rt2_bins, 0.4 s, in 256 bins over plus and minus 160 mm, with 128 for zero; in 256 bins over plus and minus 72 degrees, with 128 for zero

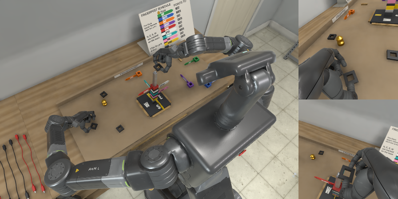R 401 -67 308, 0 44 -90, 100 0 -1, 17, tips 17 24 107, 17 68 108, 6 45 63, -10 43 56, -22 42 51. L 460 322 39, -33 -29 -90, -67 74 0, 26, tips 16 -18 106, 16 -75 108, 6 -43 74, -10 -41 66, -21 -39 60. Base. Camera -76 328 1004, 43 -31 -85, -57 -82 1

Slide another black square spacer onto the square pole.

0 128 139 118 129 128 127 249 128 128 128 128 128 128 128 128 128 128 128 128 128 128 128 128 128 127 128 128 128 185 128 128 128 128 128 128 128 128 128 128 128 128 128 128 128 128 128 128
